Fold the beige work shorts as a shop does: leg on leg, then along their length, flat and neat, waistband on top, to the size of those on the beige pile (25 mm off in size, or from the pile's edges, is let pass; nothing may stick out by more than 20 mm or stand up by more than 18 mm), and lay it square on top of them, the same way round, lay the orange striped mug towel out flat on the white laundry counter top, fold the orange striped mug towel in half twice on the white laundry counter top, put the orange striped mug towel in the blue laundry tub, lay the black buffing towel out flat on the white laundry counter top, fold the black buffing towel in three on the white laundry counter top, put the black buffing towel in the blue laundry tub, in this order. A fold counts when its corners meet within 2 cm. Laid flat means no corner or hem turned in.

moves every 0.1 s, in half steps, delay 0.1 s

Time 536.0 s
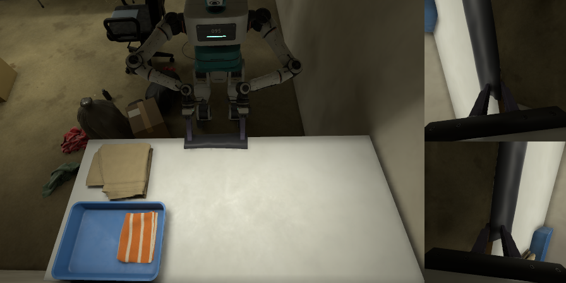C562 R454764397499571430499430429030e388697474 L525764396499572430501570572030e594716476

hold
R498510501503500500500
R500510503 L500508503
R501510504 L501508504
R500510507 L500508507
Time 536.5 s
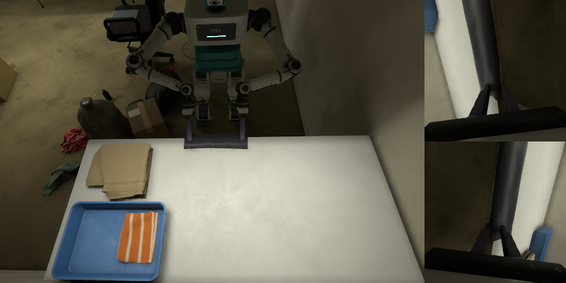C562 R454764397499571430499430429030e388697474 L525764397499571430501570571030e594717476

R500510510 L500508510
R500510513 L501508512
R500510513 L501508512
R500510513 L501508512
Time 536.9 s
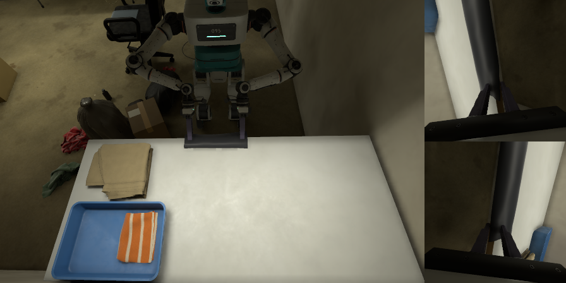C562 R454764399499571429499429429030e387698475 L525764398499571430501570571030e594717477

R500510513 L500508510
R498510511 L500508510
R499510508
R498510507 L501508504
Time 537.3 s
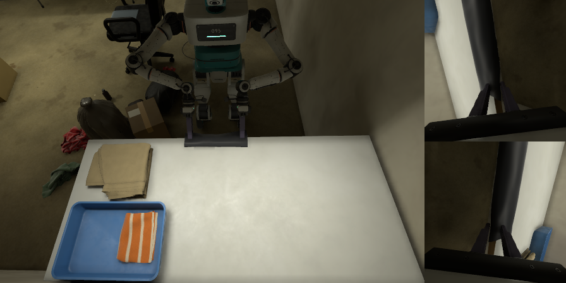C562 R454764400499571429499429429030e387698475 L525764400499571429501571571030e595718477

hold
hold
R498508501504500499494 L501506502503500500495
R498506501504500499490 L500504500503500500490
